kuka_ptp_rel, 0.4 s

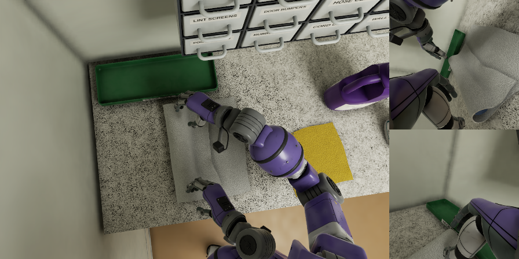R joints 0 28 34 116 40 -63 22, 408 -439 117, 37 23 -90, 83 -52 21, 42, tips 15 18 124, 21 75 125, 4 75 125, -12 76 121. L joints 52 -16 -90 102 -11 -101 21, 289 -226 119, 53 30 -79, -52 86 -2, 42, tips 15 -18 124, 21 -76 125, 4 -76 125, -12 -76 122. Torso joints 513. Base. Camera 329 -286 951, 5 -15 -99, -94 -35 1

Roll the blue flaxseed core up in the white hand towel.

R: PTP_REL {A1 -4.26, A2 1.00, A3 -3.97, A4 3.96, A5 1.67, A6 5.17, A7 -9.46}
L: PTP_REL {A1 3.64, A2 12.69, A3 5.76, A4 12.28, A5 11.73, A6 3.98, A7 7.49}
L: GRIP(42.5)
